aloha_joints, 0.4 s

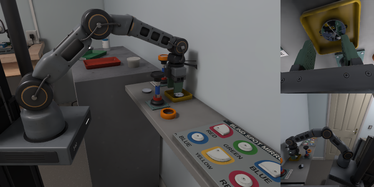R joints -22 42 72 0 67 3, 577 205 45, -1 0 -100, 31 -95 0, 53. Torso joints 493. Base. Camera 445 -630 394, -3 91 -41, 100 2 -2
[-0.377, 0.725, 1.261, 0.001, 1.162, 0.059, 0.56, 0.493, 0.000, 0.000, 0.000]

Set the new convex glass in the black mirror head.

[-0.511, 0.535, 1.585, 0.000, 1.026, 0.146, 0.61, 0.493, 0.000, 0.000, 0.000]
